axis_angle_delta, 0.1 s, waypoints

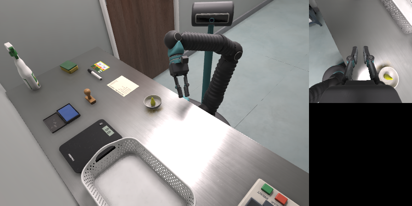R 144 -293 107, 62 -42 -67, -45 -88 13, 15. Camera 601 -797 730, -57 43 -70, 68 73 -10

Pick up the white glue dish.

position: -3.6 0.0 -0.5; rotation: -0.04 0.24 -0.97 10.1
